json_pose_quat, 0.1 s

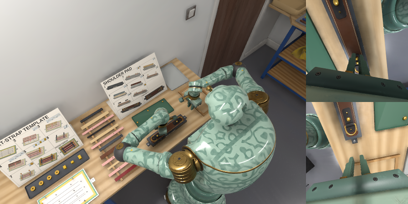R 363 -151 101, 0 0 -100, 100 -1 0, 18. L 359 99 54, -1 0 -100, -86 51 1, 11. Base. Camera -77 474 1277, 44 -32 -84, -62 -78 -3
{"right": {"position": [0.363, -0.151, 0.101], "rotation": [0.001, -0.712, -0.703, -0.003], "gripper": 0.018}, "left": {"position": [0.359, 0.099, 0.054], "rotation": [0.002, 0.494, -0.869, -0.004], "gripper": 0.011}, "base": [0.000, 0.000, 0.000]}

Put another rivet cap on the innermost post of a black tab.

{"right": {"position": [0.363, -0.151, 0.100]}, "left": {"position": [0.361, 0.104, 0.049], "gripper": 0.001}}
